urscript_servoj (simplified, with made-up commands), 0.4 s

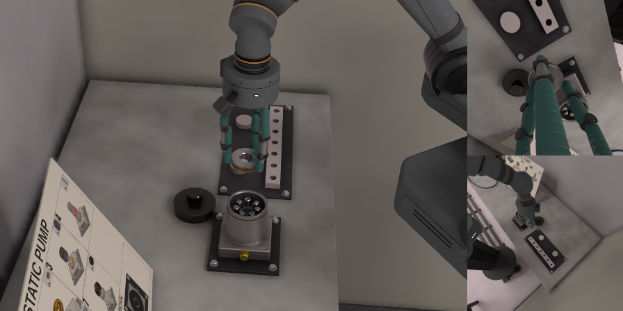R joints -4 -55 30 109 -13 48 68, 398 317 974, 0 0 -100, -35 -94 0, 58. Torso joints 812. Camera -591 926 1880, 68 -40 -62, -49 -87 3
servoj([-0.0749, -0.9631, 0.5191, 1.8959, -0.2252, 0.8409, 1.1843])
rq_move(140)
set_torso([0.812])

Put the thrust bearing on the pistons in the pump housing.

servoj([-0.2196, -1.0418, 0.4286, 1.9045, -0.2473, 0.9420, 1.3725])
rq_move(159)
